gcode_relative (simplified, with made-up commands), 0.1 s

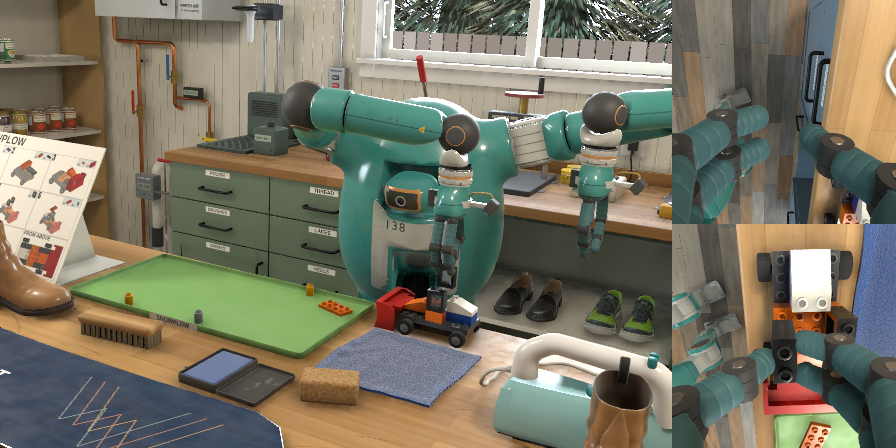R 432 74 124, 3 -1 -100, 95 -32 3, 10, tips 0 -13 145, 12 14 146, -12 13 147. L 401 314 172, 0 0 -100, 94 -35 0, 18, tips 0 18 146, 12 -18 147, -12 -16 147. Base. Camera 1728 71 541, -95 -15 -26, -17 99 4

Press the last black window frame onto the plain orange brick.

T1 G91 G1 X0.7 Y0.1 Z-5.9 A0.0 B0.0 C0.0 S0.0
T2 G91 G1 X0.0 Y0.0 Z0.0 A0.0 B0.0 C0.0 S18.6
